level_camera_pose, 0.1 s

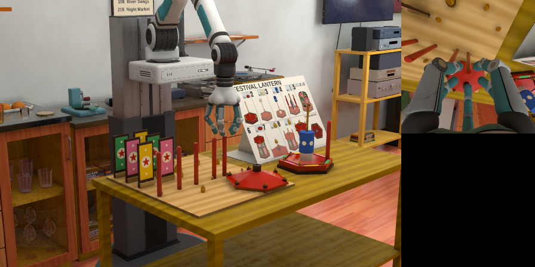R 78 433 1823, 0 100 0, 100 0 5, 43, tips 0 -30 147, 28 -9 147, 17 24 146, -17 24 146, -28 -9 147. Base. Camera 605, 0 24 97, 100 0 0
R520608706500600500600500505043t500500500i500500500m500500500r500500500l500500500 B500500500

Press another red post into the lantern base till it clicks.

R520610706500600500600500505041t500502500i497501500m499499500l503500500
